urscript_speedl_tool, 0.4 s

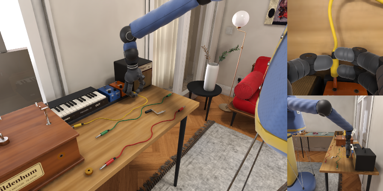R -47 537 1003, 7 99 10, -73 12 -67, 4, tips 0 -15 158, 15 8 161, -15 14 160. Base. Camera 1355, 0 48 88, 100 0 0

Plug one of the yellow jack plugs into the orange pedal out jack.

speedl(in_tool([-0.023, 0.001, 0.000, 0.00, 0.00, 0.01]), a=5)
rq_move(255)
set_thumb([0.000, 0.000, 0.000])
set_index([0.000, -0.003, 0.001])
set_middle([0.000, 0.000, 0.000])
set_base([0.000, 0.000, 0.000])
